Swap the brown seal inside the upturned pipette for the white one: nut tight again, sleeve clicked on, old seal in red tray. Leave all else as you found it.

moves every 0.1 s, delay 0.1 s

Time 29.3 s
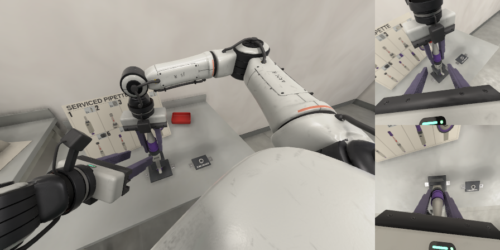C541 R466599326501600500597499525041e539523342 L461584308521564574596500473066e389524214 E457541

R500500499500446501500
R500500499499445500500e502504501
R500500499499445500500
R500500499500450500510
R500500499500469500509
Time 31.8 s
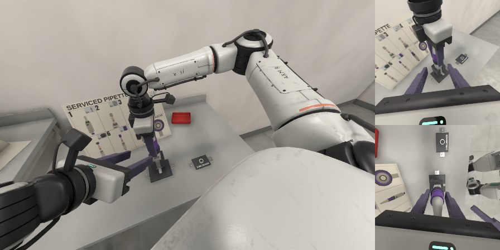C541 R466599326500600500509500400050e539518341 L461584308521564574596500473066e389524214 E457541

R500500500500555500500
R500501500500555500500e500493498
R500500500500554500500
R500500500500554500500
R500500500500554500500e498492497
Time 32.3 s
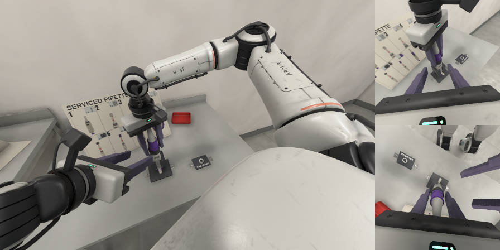C541 R466599326500600500418500442050e539515340 L461584308521564574596500473066e389524214 E457541

R500500500500554500500
R500500500500555500500
R500500500500555500500
R500500500500550499500e497490496
R500500500500531499500
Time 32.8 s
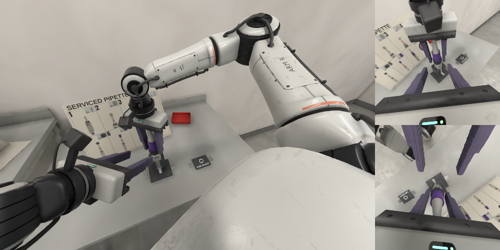C541 R466599326499600500409500542050e538511339 L461584308521564574596500473066e389524214 E457541

R500500500500511500500
hold
R500500500500499500460
R500500500500499500460
R500500500500500500460
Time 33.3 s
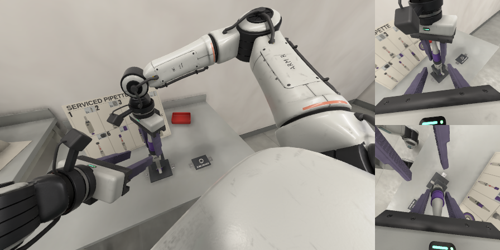C541 R466599326500600500424500565050e537509338 L461584308521564574596500473066e389524214 E457541

R500500500500500500460
R500500500500500500490
R500500500500500500490
R500500500500500500490
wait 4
R500500500500477500500
R500500500500453500500
R500500500500446500500
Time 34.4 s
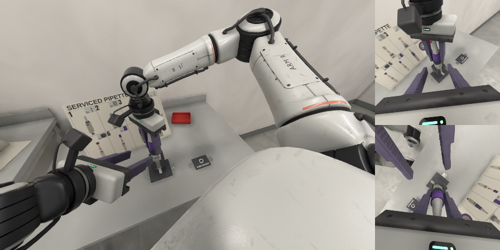C541 R466599326500600500416500554041e537510338 L461584308521564574596500473066e389524214 E457541

R500500500500446500500
R500500500500446500500e502505502
R499500501500446501500
R499500500500445500500
R499500500500445500500
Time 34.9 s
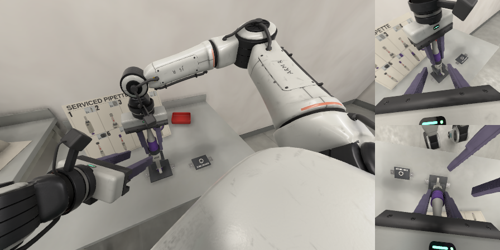C541 R467599326500600500411500455041e538514340 L461584308521564574596500473066e389524214 E457541

R499500500500446501500e502506502
R499500500499446501500
R499500500499445500500
R499500500500445501500e502504501
R499500500500446501500
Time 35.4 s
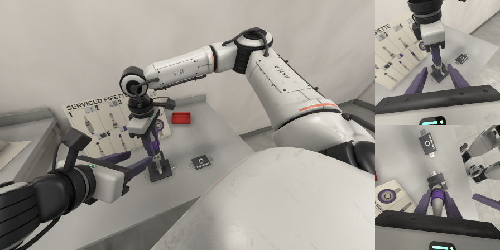C541 R467599326501600500495500400041e538518341 L461584308521564574596500473066e389524214 E457541

R499500499500446500500
R499500499499445500500
R499500500499445500500e501503501
R500500500499446501500
R500500499500446501500
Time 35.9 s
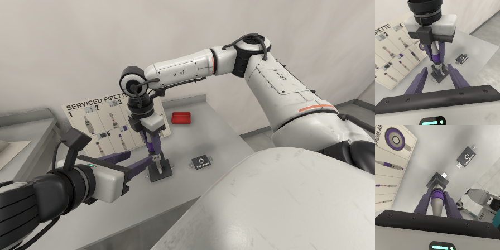C541 R466599326501600500584500445041e539521342 L461584308521564574596500473066e389524214 E457541

R500500499500445500500
R499500499500445500500e501503501
R500500500499446500500
R500500500499446500500
R500500499500445500500
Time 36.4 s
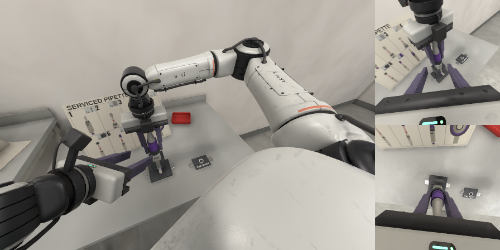C541 R466599326500600500589500545041e539523342 L461584308521564574596500473066e389524214 E457541

R500500499500445500500e499501500
R500500500500446500500
R500500500500450500500
R500500500500469500500
R500500500500489500500
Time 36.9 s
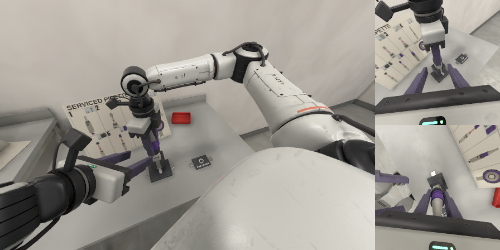C541 R466599326500600500509500600041e540526343 L461584308521564574596500473066e389524214 E457541

hold
hold
R500500500500500500511
hold
hold
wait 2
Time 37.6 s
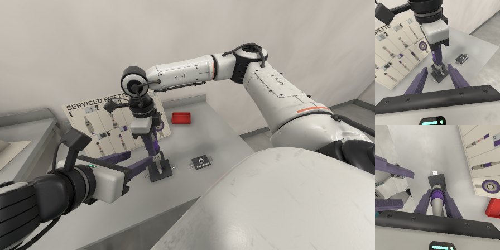C541 R466599326500600500499500600049e540526343 L461584308521564574596500473066e389524214 E457541

hold
R500498500500501500500
R500488500500505500500
R500476500500510500500
R500466500500514500500
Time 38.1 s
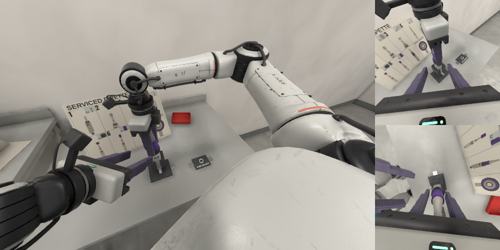C541 R466595326500600500504500600052e540525343 L461584308521564574596500473066e389524214 E457541

R500460500500517500500e500479495 L500499501500500500494
R500457500500518500500 L502492505
R501458500500518499500 L504482511500500500482
R502461502500518499500 L506473518e512475510
R503465506500518500500 L507467523500500500492
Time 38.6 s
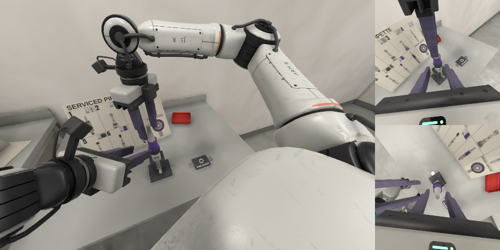C541 R467573326500600500536500593052e540515340 L462579311521564574596500473048e390521216 E457541

R509475515500518500500 L508472524
R514486524500518500500 L507483523
R518495530500518500500 L506496522
R519499533500518500500e519502501 L505506520
R517500529500515500500e515500500 L504511516
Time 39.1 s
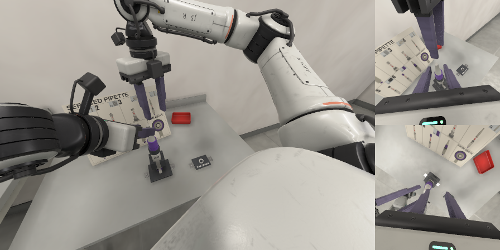C541 R473563338500600500566500575052e546511339 L466570324521565574596500473040e397512223 E457541

R512500521500511500500 L504511512
R507500511 L502507507
R502500504
hold
L500500499500500500460
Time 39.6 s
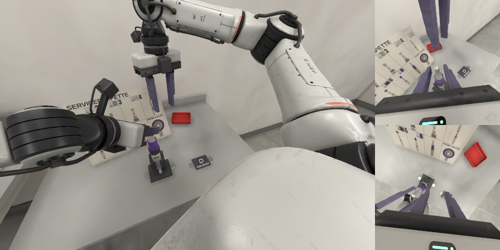C541 R478563346499600500576501565052e551512339 L467573329521564574596500473040e400515228 E457541

hold
hold
hold
R500500500500501500500
hold
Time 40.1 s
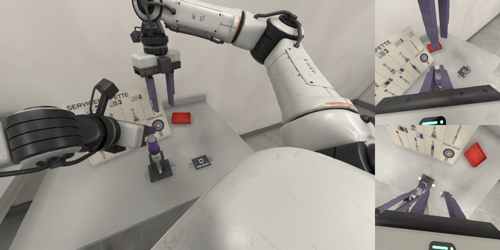C541 R478563346500600500576500565052e551512339 L467573328520564574596500473017e400515228 E457541

hold
hold
L500496500
L500491500
L500489500
L500488500
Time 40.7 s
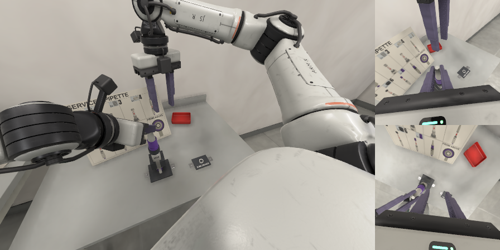C541 R478563346500600500576500565052e551512339 L467571328520564574596500473017e400514228 E457541

L500482500
L500477500
L500479500
L500484501
L500491501
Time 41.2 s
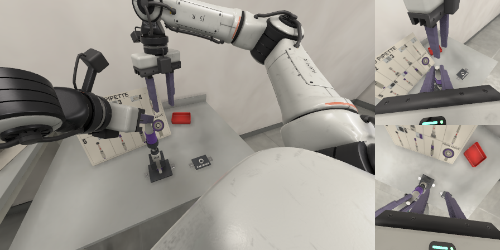C541 R478563346500600500576500565052e551512339 L467561328520564574596500473017e401509226 E457541

L500497500
hold
hold
L500492500
L500485499
L500482499
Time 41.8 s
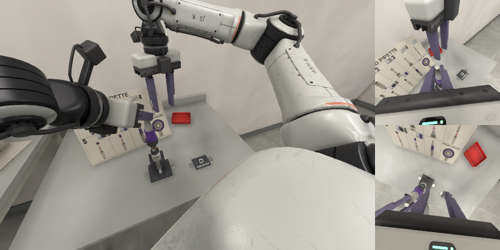C541 R478563346500600500576500565052e551512339 L467558328520564574596500473017e401507225 E457541

R499501498500500500497 L499485499
R496507493500502500500 L495492491500498500500
R491513485500505500500 L490497481500497500500e493492482
R486519476500509499495 L483499469500496500500
R483525470500511500490 L479500460500496500500
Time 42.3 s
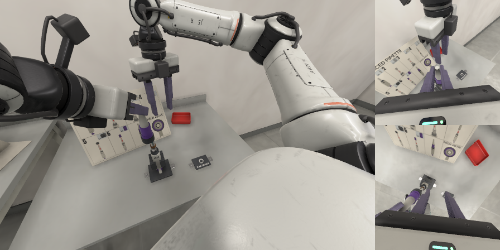C541 R476566342500600500579500562049e550513339 L465552324519564574597500476017e400503220 E457541

R482528470500511500500 L478500458500495500500
R484528473500511500500 L479500460499495500500
R489526480500508500500e487502500 L483500468499496500500
R493523488499504501500 L489501478499497500500
R496522494499501501500 L495501490
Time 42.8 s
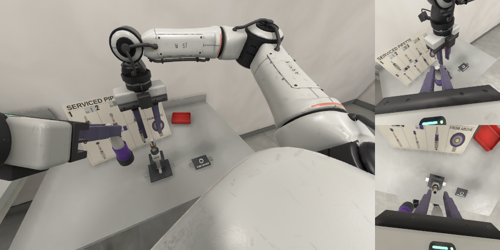C541 R468581328501600501589499545039e541514340 L454552303512564576599500484017e392504200 E457541

R499524498
R500521500 L500500500
R500517500
R500510500
hold
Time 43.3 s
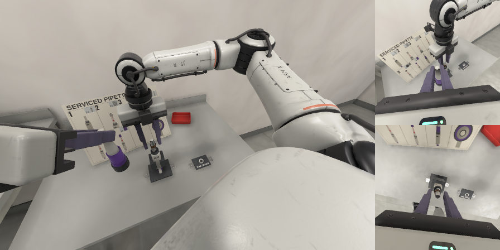C541 R466592326500600500590500545039e540519341 L453552300511564576599500486017e391504198 E457541

hold
hold
hold
R501499501500500500478
hold
hold
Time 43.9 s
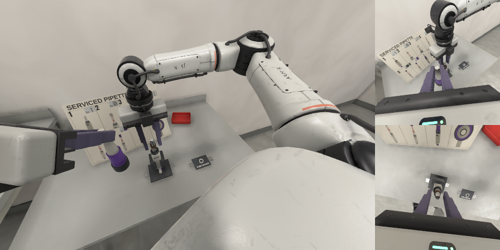C541 R467593326500600500590500545039e540519341 L453552300511564576599500486017e391504198 E457541

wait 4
R500500500500500500496
hold
hold
R500493500
R500485500
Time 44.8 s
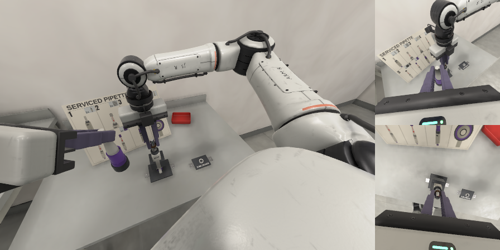C541 R467593326500600500589500545020e540519341 L453552300511564576599500486017e391504198 E457541

R500481500
R500481500
R500482500
R500485500
R499492500
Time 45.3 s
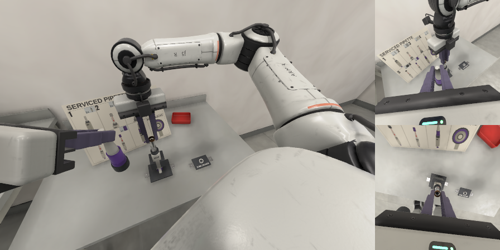C541 R467583326500600500590500545020e541516341 L453552300511564576599500486017e391504198 E457541

hold
hold
hold
R503501512502500501500
R507502526503500501500e512500501
